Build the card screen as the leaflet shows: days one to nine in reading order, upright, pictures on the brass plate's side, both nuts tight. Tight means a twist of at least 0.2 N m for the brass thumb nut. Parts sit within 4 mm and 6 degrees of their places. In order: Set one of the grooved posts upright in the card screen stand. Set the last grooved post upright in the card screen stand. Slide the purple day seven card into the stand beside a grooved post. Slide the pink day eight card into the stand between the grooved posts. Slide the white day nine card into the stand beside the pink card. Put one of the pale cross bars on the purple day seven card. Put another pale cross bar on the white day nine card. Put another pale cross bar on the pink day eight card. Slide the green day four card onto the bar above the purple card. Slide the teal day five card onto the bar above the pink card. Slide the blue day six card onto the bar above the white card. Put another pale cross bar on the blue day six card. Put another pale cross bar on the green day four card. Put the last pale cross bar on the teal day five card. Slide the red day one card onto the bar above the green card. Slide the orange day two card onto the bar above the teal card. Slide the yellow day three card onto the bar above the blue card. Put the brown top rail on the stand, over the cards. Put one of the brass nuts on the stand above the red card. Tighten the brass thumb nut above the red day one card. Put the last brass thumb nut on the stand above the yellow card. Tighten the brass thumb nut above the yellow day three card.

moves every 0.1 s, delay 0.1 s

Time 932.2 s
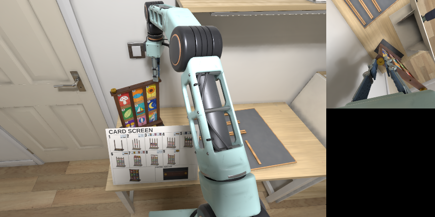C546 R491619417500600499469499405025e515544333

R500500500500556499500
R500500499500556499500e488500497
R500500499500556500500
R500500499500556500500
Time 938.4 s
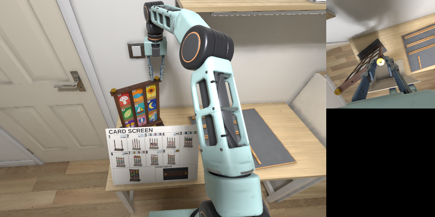C546 R491619417500600498600500497026e523546336

R500500500500549500500
R500500500500555500500
R500500500500556499500
R500500500500555499500
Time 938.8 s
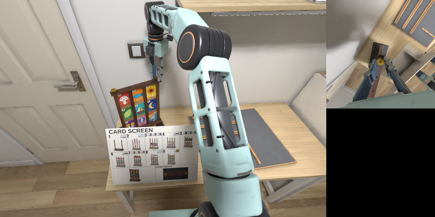C546 R491619417499600498575499434023e521545335

R500500500500555499500
R500500500500557499500
R500500500500556499500
R500500500500556499500
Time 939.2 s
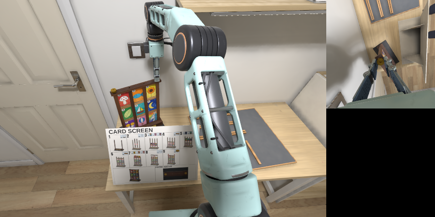C546 R491619417500600499501499400023e518544334

R500500500500555499500
R500500500500556499500
R500500499500556500500
R500500499500556500500
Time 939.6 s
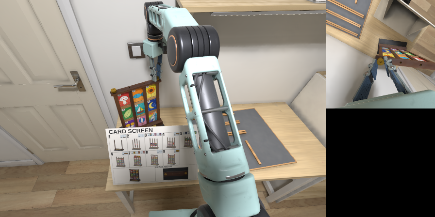C546 R491619417500600499427500432023e514544333

R500500499500556499500
R500500499499556499500
R500501499499556500500
R500501499500556500500
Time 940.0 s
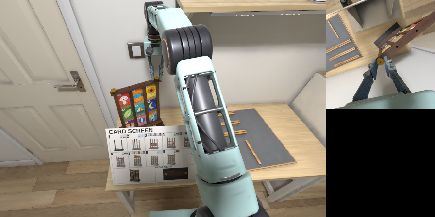C546 R491619417500600499400501509023e511544332

R500501499500556499500e488502498
R500501499500556499500
R500501499500556499500
R500501499499555499500
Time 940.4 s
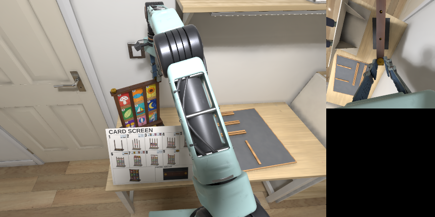C546 R492619417500600499440501580023e507545331

R499501499499556499500
R499501500500556499500
R499501500500556499500
R500501500500556499500
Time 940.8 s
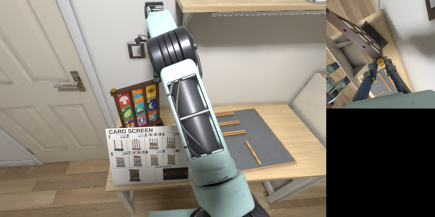C546 R492619417500600498531501595023e503547331

R500501500500556499500
R500501500500556499500
R500501500500551499500
R500501500500532499500
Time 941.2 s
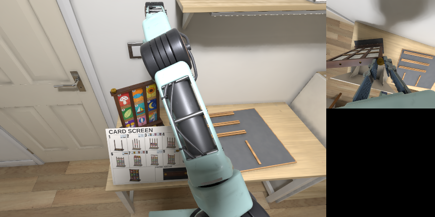C546 R492619417500600498586501551023e501547331

R500501500500512500500
hold
hold
R500501500500490500515
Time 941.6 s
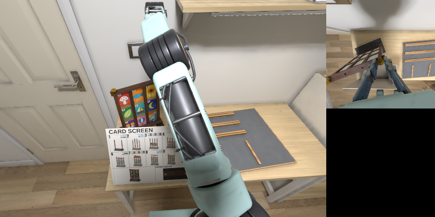C546 R492619417500600498594501533023e500548331

R500501500500478500510
R500500501500463500500
R501500501500451500500
R500500500500445501500
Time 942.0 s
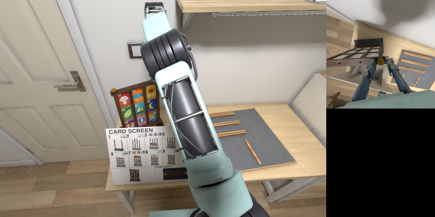C546 R492619417501600498573501568034e501547331

R499500500500444501500
R499500500500445501500
R499500500500444500500
R500500500500444500500
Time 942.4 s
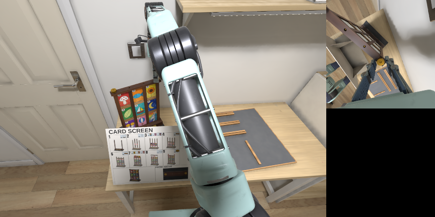C546 R491619417500600498498502600034e504546331

R500500500500444501500
R501500500500445501500
R501500500500445500500
R499499500500444500500
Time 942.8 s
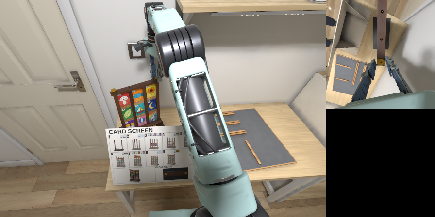C546 R491619417500600499424501565034e508545331

R499500500500445501500
R500500500500444501500
R501500500500444500500
R500500500500444500500
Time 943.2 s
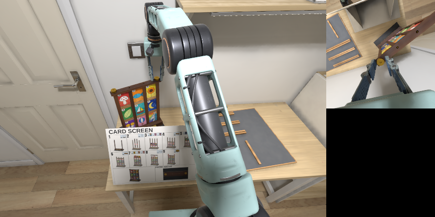C546 R491619417500600499401500487034e511544332

R500500500500445500500e504501502
R500500500500445500500
R499500500500448500500
R500500500500468500500
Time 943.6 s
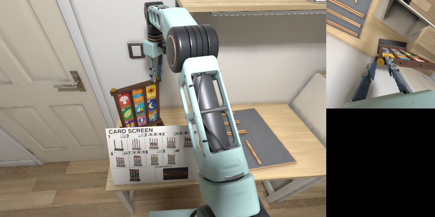C546 R491619417500600499451500413034e514544333

R501500500500489500500
hold
R500500500500500500500
hold
R500500500500502500467
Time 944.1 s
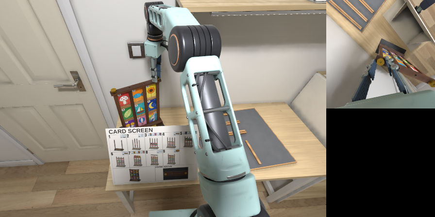C546 R491619417500600499460500408034e515544333

R500500500500511500500
R500500500500523500500
R500500500500539500500
R500500500500552500500
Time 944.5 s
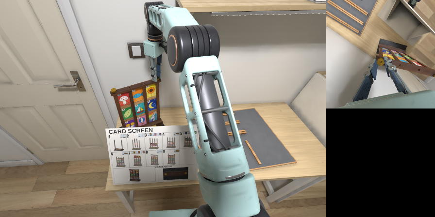C546 R491619417500600499438500421024e514544333

R500501500500556500500
R500501500500558500500
R500501500500559500500
R500501500499558500500
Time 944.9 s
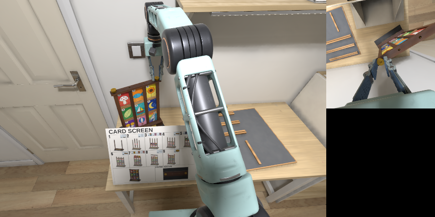C546 R491619417500600500400500496023e511544332

R500501500499558500500
R500501500500558499500
R500501500500558499500
R500501500500558499500
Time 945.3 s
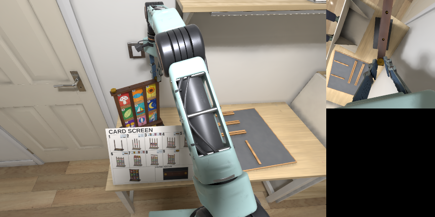C546 R491619417500600499432501573023e508545332

R500501500500559499500
R500500500500482500500
hold
hold
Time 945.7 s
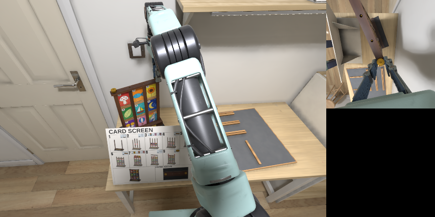C546 R492619417501600499455501589025e506545331

hold
hold
R500499500500503500500
R500499500500506500500
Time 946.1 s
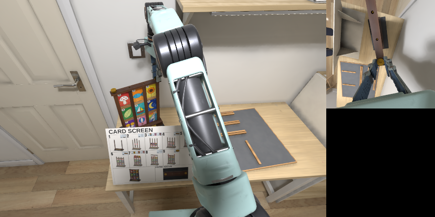C546 R491619417500600499447501585023e507545331

R500499500500508500500
R500499500500508500500
R500499500500508500500
R500499500500507500500
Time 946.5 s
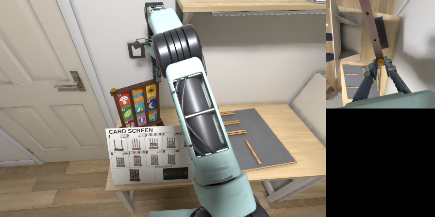C546 R492619417500600499455501589023e506545331

hold
R500499500500502500500
hold
hold
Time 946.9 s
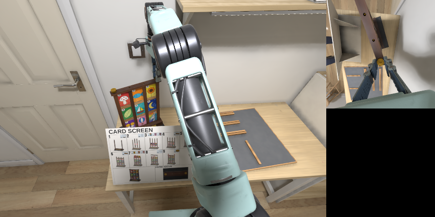C546 R492619417500600499460501591023e506545331

hold
hold
R500498500
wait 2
R500498500500503500500
R500498500500506500500
R500498500500507500500
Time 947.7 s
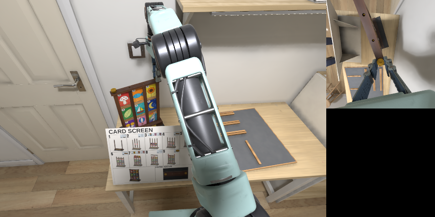C546 R492619417500600499463501593023e506545331

R500498500500508500500
R500498500500508500500
R500498500500507500500
hold
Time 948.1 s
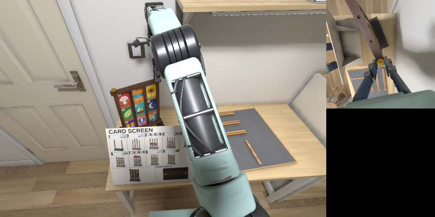C546 R492619417500600499473501596023e506545331

R500498500500502500500
hold
hold
R500498500500503500500
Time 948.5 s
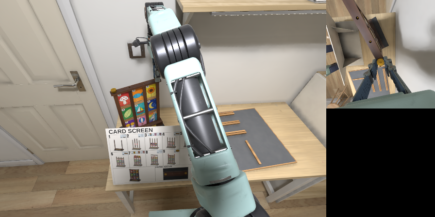C546 R492619417500600499474501597023e506545331

R500498500500506500500
R500498500500508500500
R500498500500508500500
R500498500500508500500
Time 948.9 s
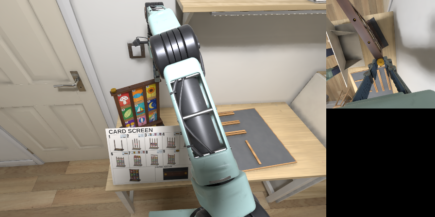C546 R492619417500600499482501598023e505545331

R500498500500507500500
R500498500500505500500
hold
hold
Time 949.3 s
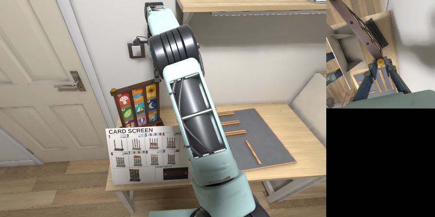C546 R491619417500600499489501599024e505545331

R500498500500502500521
hold
hold
hold
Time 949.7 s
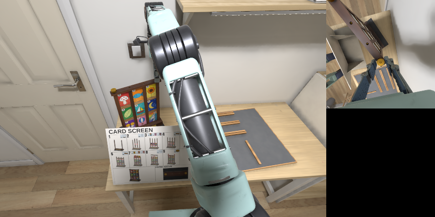C546 R491619417500600499490501600045e505545331

hold
hold
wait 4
R500501500
hold
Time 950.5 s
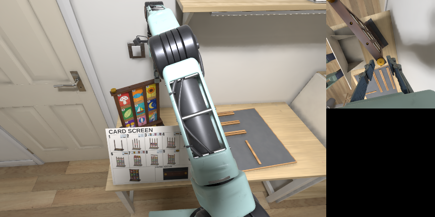C546 R491619417500600499491501600045e505545331

R500501500
hold
hold
R500488500
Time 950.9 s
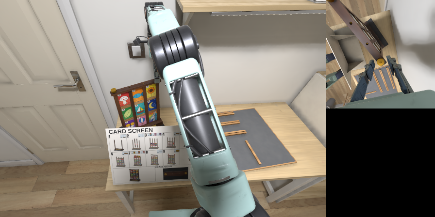C546 R491619417500600499490501600045e505545331

R500476498
R501468492
R501466485
R501470481
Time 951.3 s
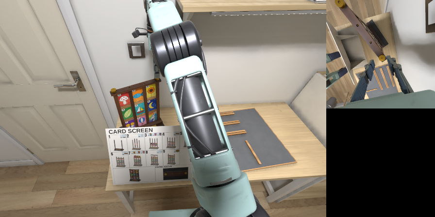C546 R492609415500600499490501600045e506543329

R501478482
R501486486
R501491491
R501496495
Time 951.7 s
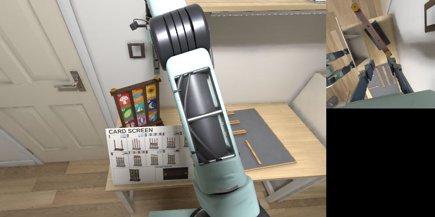C546 R492600408500600500490500600045e506534322

hold
R500500500
hold
hold
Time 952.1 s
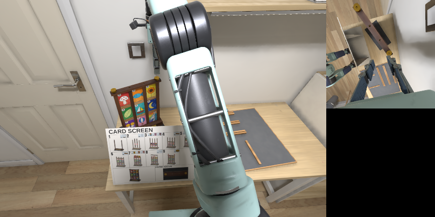C546 R492599407500600499490501600045e506533321

hold
hold
hold
hold
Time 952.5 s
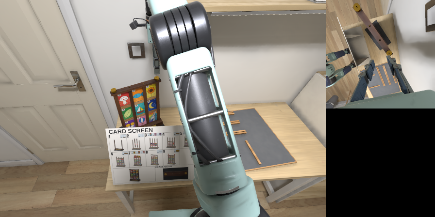C546 R492599407500600499490501600045e506533321

hold
hold
hold
hold
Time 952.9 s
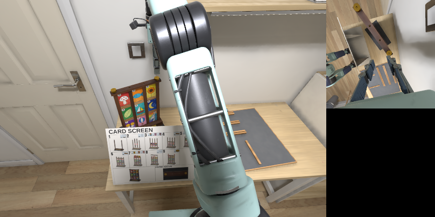C546 R492599407500600499490501600045e506533321

done
